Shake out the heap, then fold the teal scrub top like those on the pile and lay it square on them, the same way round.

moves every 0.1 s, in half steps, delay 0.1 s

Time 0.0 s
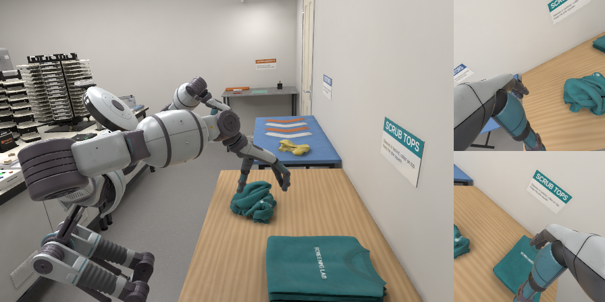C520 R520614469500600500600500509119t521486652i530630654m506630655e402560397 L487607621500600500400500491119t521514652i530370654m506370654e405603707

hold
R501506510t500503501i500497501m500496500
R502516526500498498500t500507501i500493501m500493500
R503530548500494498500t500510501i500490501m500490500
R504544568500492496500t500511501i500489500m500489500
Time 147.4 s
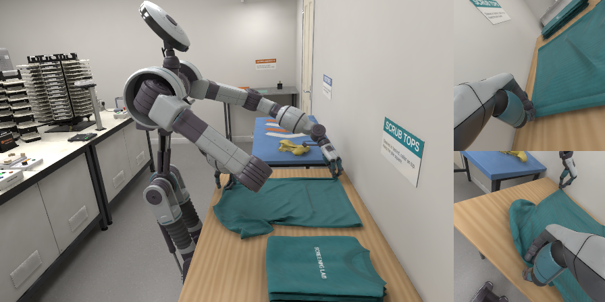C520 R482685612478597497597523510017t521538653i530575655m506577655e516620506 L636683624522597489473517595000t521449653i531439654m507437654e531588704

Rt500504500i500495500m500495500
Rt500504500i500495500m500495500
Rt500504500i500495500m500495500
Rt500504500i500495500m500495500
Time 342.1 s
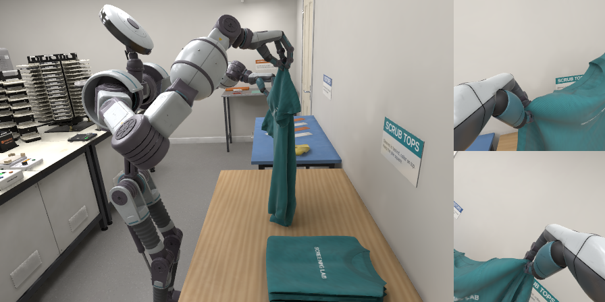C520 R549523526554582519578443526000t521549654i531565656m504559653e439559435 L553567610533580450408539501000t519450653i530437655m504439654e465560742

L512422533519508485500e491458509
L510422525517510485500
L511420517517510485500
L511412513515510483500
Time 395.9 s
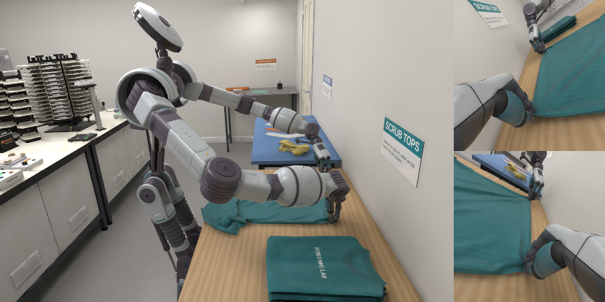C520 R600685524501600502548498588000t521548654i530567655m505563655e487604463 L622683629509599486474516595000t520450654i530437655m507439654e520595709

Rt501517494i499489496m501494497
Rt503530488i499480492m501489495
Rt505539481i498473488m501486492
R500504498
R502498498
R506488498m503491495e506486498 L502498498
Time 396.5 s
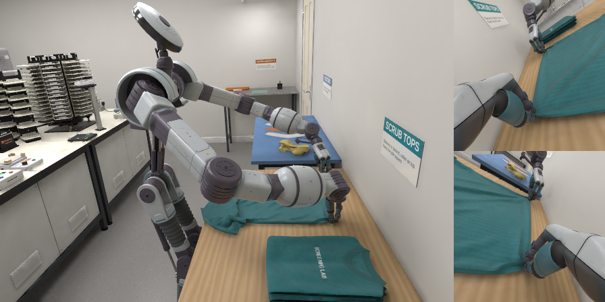C520 R600685524501600502548498588000t522550654i532566655m504558653e488604463 L622683629509599486474516595000t520450654i530437655m507439654e520595709

R510478497 L502496498
R518478495 L502496498
R522492493 L502500500
R526500494
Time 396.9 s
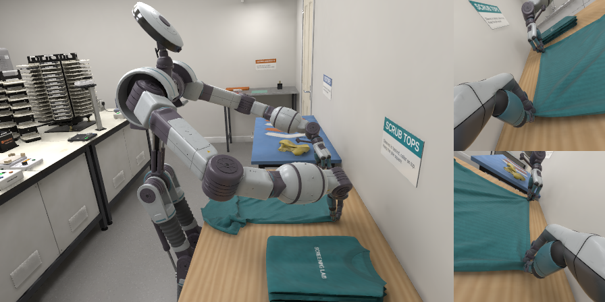C520 R602682523501600502547498588000t522550654i532566655m506559654e489602463 L623682629509599486474516595000t520450654i530437655m507439654e520594709

R529498492 L506498500
R529498492 L504498500
R525500492 L504500498
R521498491498500500500 L504500500
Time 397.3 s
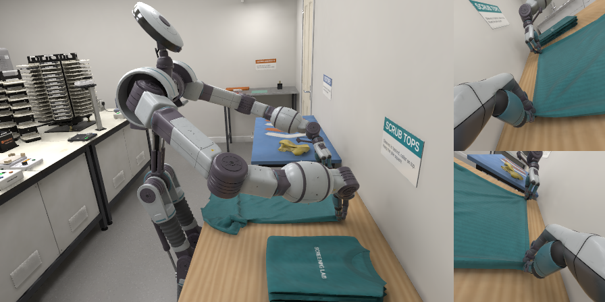C520 R608681522501600502547498588000t522550654i532566655m506559654e493602467 L623682629509599486474516595000t520450654i530437655m507439654e520594708

R516500495 L502500500
R510500499
hold
hold
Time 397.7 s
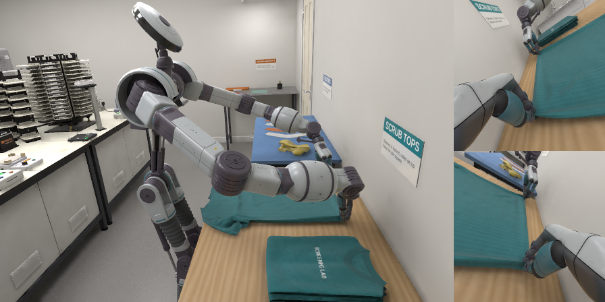C520 R611681521501600501547498588000t522550654i532566655m506559654e496602470 L624681629509599486474516595000t520450654i530437655m507439654e521594708

hold
hold
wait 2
R504504498 L504502500
R508504499 L506502498
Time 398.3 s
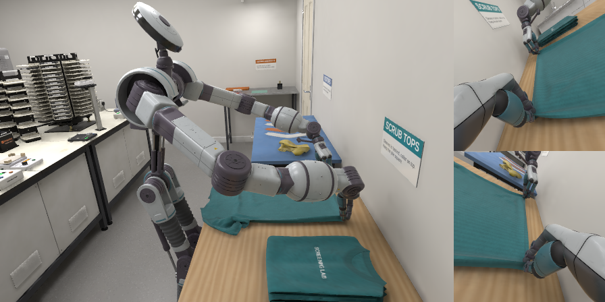C520 R611681521501600501547499588000t522550654i532566655m506559654e496602470 L624681629509599486474516595000t520450654i530437655m507439654e521594708

R512506499 L512504499
R516506499 L514506497
R518508499 L516506497
R518508499 L514508497
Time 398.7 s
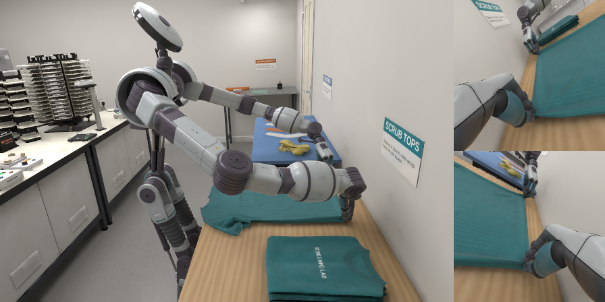C520 R613682520501600501547498588000t522550654i532566655m506559654e498602472 L626682629509599486474516595000t520450654i530437655m507439654e522595705

R514506499 L514506499
R510504501 L510504499
hold
hold
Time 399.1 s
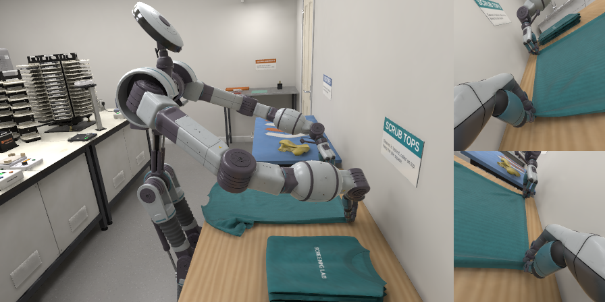C520 R617683520501600501547498588000t522550654i532566655m506559654e500602475 L629683628509599486474516595000t520450654i530437655m507439654e523596702

hold
hold
R500502500
hold
L502498500
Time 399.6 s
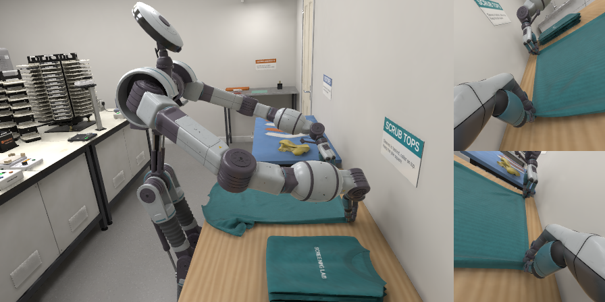C520 R617683520501600501547499588000t522550654i532566655m506559654e500602476 L629683628509599486474516595000t520450654i530437655m507439654e523596702

hold
hold
hold
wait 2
R500504500
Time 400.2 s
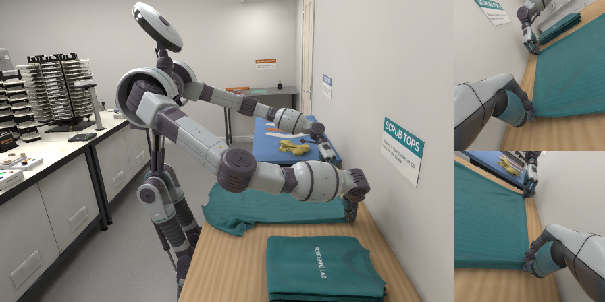C520 R617683520501600501547499588000t522550654i532566655m506559654e500602476 L629683628509599486474516595000t520450654i530437655m507439654e524596702

R500510500t504537482i497475488
R500510500t502525489i497485493m500498497
Rt500502497i498503498m500513500
Rt500485500i500518501m500521502 L500500500
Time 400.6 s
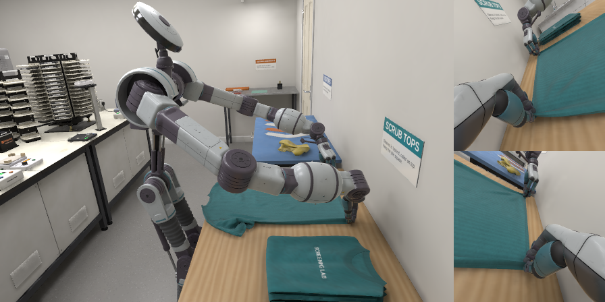C520 R617685520501600501547499588000t521551653i530567655m506560653e501603476 L629683628509599486474516595000t520450654i530437655m507439654e524596702

Rt500480500i500517499m500518501
R500502500t500480501i500515500m500517501
R500502500t500491500i500505499m500507500
Rt500498500i500501500
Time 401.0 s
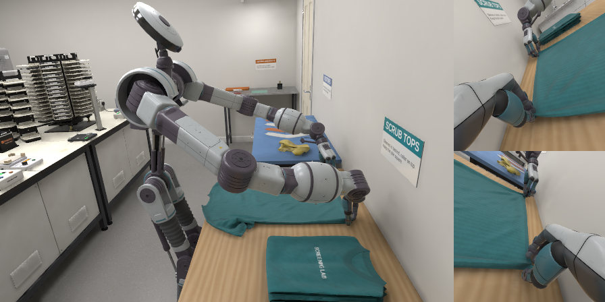C520 R617685520501600501547498588031t521532653i530584654m506582654e501603476 L629683628509599486474516595000t520450654i530437655m507439654e524596702

Rt500501500i500499500
Ri500499500
Ri500499500
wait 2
R500488500502500500500t500497500i500504500m500504500
R498474498
R498456496502500498500t500497500m500503500e494480474
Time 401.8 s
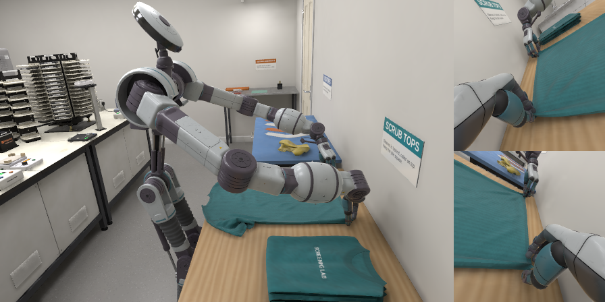C520 R617684520501600502547498588032t522532653i530584654m506584655e501603476 L629683628509599486474516595000t520450654i530437655m507439654e524596702

R494448498504500498500e490476469
R487446509504498498500
R476448525504496498500 L500500500
R459456551504494498500
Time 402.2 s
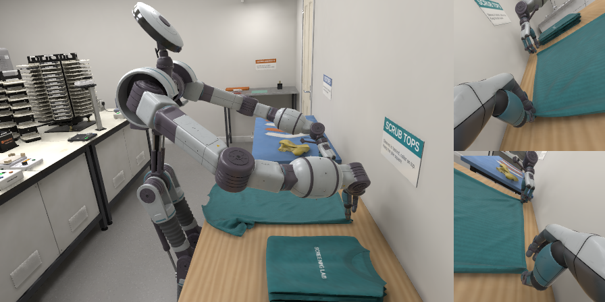C520 R616674520502600503547496588038t521529653i530587654m506587655e498599470 L629682628509599486474516595000t520450654i530437655m507439654e524596702

R443464569502492500500
R437464580502490500500
R437462580502490500500e482490475
R435464580504490500500e485490479
